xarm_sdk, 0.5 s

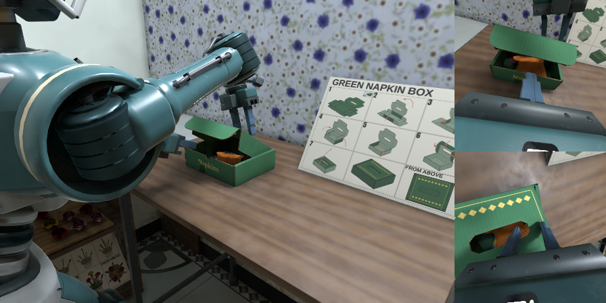R 562 -37 126, 0 -29 -96, -1 -96 29, 40. L 403 21 115, 92 -2 -39, -2 -100 0, 0. Base. Camera -130 -625 421, 67 64 -37, 69 -73 -1
right.set_servo_cartesian([561.8, -37.4, 125.5, 163.0, -0.1, -0.6])
right.set_gripper_position(312)
left.set_servo_cartesian([402.5, 20.8, 115.4, -179.9, -67.1, -1.1])
left.set_gripper_position(0)
base.move(0.0, 0.0, 0.0)

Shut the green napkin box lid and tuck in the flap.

right.set_servo_cartesian([561.9, -37.6, 125.0, 163.1, -0.1, -0.6])
left.set_servo_cartesian([390.3, -4.0, 119.5, -179.8, -62.3, -1.0])
left.set_gripper_position(1)
